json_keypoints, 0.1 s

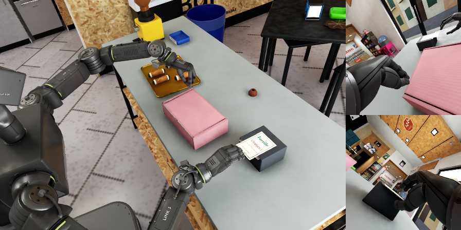R 669 -219 84, 84 8 -53, 53 5 85, 33, tips 13 17 104, 18 62 105, 3 62 105, -10 63 102, -23 65 92. L 674 159 130, 6 -33 -94, -79 56 -25, 0, tips 12 -35 104, 17 -43 106, 3 -41 105, -11 -43 102, -23 -44 91. Base. Camera 379 -653 812, 17 69 -70, 92 -36 -13
{"right": {"points": [567.4, -228.3, 148.0, 654.6, -220.3, 61.7, 682.7, -217.7, 106.7], "thumb": [12.6, 16.6, 104.3], "index": [17.8, 62.2, 105.3], "middle": [3.4, 62.4, 105.1], "ring": [-10.4, 62.9, 102.2], "little": [-22.8, 64.9, 91.9]}, "left": {"points": [665.9, 198.3, 242.8, 665.6, 164.5, 127.2, 681.5, 153.4, 132.1], "thumb": [12.5, -34.5, 104.5], "index": [17.5, -42.6, 105.6], "middle": [3.3, -40.9, 104.9], "ring": [-10.7, -42.6, 101.9], "little": [-23.4, -44.3, 91.3]}, "base": [0.0, 0.0, 0.000]}

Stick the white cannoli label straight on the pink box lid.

{"right": {"points": [567.4, -228.2, 148.0, 654.5, -220.2, 61.7, 682.7, -217.6, 106.8], "thumb": [12.9, 16.9, 104.4], "index": [17.8, 62.3, 105.3], "middle": [3.4, 62.3, 105.1], "ring": [-10.4, 62.8, 102.2], "little": [-22.7, 64.7, 91.9]}, "left": {"points": [654.7, 191.3, 248.9, 657.0, 166.2, 131.2, 671.0, 152.8, 136.0], "thumb": [13.5, -38.4, 103.4], "index": [17.8, -39.2, 104.5], "middle": [3.4, -39.9, 104.5], "ring": [-10.7, -42.8, 101.9], "little": [-23.3, -44.2, 91.3]}, "base": [-0.1, 0.0, 0.000]}
